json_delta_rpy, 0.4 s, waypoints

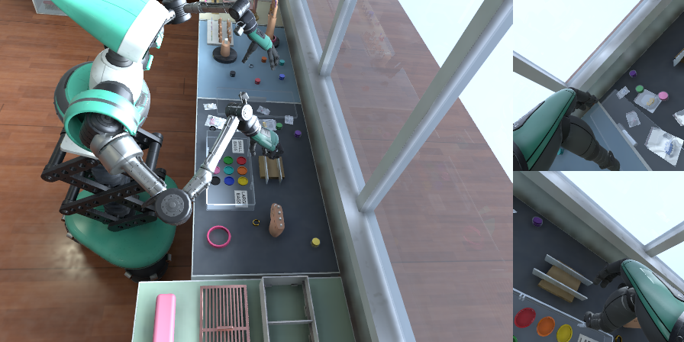R 554 -117 906, 0 0 -100, 100 4 0, 50, tips 15 14 124, 24 77 125, 6 80 125, -10 40 66, -21 39 59. L 529 288 975, -1 0 -100, -99 15 1, 96, tips 15 12 123, 21 -106 124, 4 -106 125, -13 -107 122, -28 -104 102. Base. Camera 401 -926 1827, 11 62 -78, 99 0 14

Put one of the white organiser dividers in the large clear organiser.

{"right": {"position": {"x": 23.5, "y": 46.5, "z": -74.9}, "rotation": {"roll": 0.5, "pitch": -0.3, "yaw": 1.4}, "grip": 0.29, "thumb": {"thumb_x": 0.0, "thumb_y": 10.4, "thumb_z": 0.0}, "index": {"index_x": 0.0, "index_y": -9.2, "index_z": 0.1}, "middle": {"middle_x": 0.0, "middle_y": -12.8, "middle_z": 0.0}, "ring": {"ring_x": -0.1, "ring_y": 0.1, "ring_z": 0.0}, "little": {"little_x": 0.3, "little_y": 0.0, "little_z": -0.2}}, "left": {"position": {"x": 46.2, "y": 56.9, "z": -47.3}, "rotation": {"roll": 0.3, "pitch": -0.4, "yaw": -5.5}}}
